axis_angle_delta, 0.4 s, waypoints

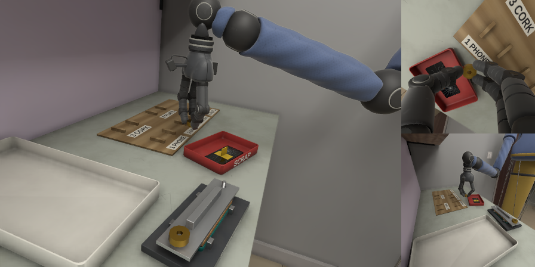R 831 -332 88, 1 -1 -100, 25 -97 2, 16, tips 0 -21 176, 15 18 178, -15 19 178. Base. Camera 919 308 318, -16 -91 -39, -99 13 11

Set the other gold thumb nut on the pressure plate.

position: -2.3 12.1 0.0; rotation: 0.01 0.02 1.00 28.7; gripper: 0.2; thumb: 0.0 1.4 -0.5; index: 0.0 -1.0 -0.4; middle: 0.0 -1.0 -0.3
base: 0.0 0.0 0.0
